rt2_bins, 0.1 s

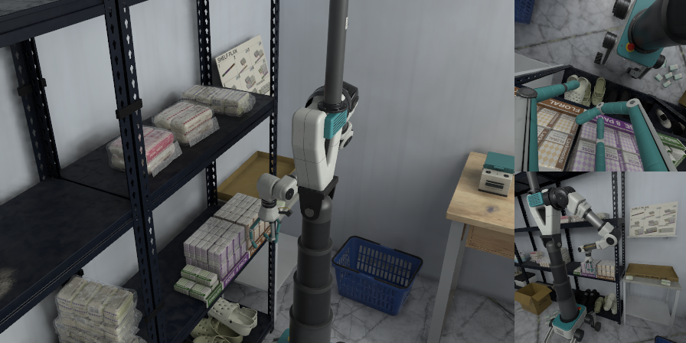R 257 -148 747, 0 0 -100, 16 99 0, 79, tips 0 -49 199, -31 -18 157, -45 26 199. Base. Camera -558 1479 2117, 41 -77 -49, -88 -47 0

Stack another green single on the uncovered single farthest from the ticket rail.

0 128 127 128 128 128 128 141 128 128 128 128 128 128 128 128 128 128 114 128
